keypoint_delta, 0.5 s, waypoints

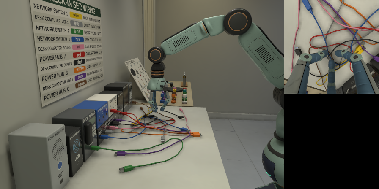R 69 305 1045, 1 100 -1, -98 1 18, 24, tips 0 -20 147, 17 10 147, -17 10 147. Base. Camera 381, 0 22 98, 100 1 0

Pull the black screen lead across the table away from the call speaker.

R490528503490500501509500499t500504499i494496498m506498498 B500500500
